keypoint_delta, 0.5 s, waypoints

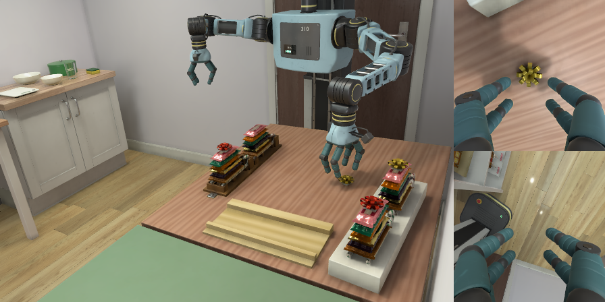R -131 374 1567, 0 100 0, -99 0 15, 44, tips 19 -30 131, 19 31 132, -19 29 131, -19 -29 131. L 282 502 947, 0 100 0, -85 0 -53, 50, tips 18 33 131, 19 -33 131, -19 -33 131, -19 33 131. Base. Camera 544, -3 41 91, 100 8 0

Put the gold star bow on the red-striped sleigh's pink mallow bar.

R501500501493500499502500498t500500500i500499499m500500500r500500500 L497505496509500482489499519t500500500i500500500m500500500r500501500 B500500500
